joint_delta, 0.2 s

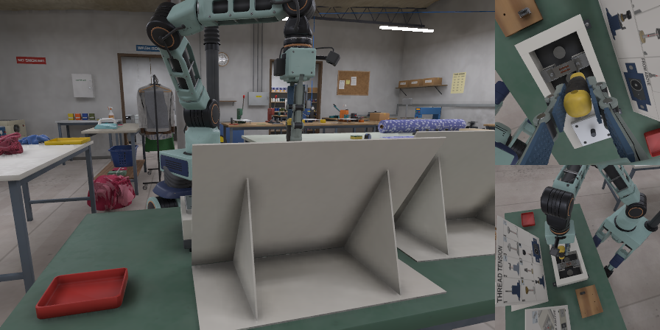R joints 60 49 88 90 -49 89 -24, 515 -77 255, -1 -1 -100, 79 -61 0, 31. Torso joints 359. Base. Camera 960 -654 318, -71 68 -20, 69 72 0

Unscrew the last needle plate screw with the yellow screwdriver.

R498450448503552460759469 B500500500
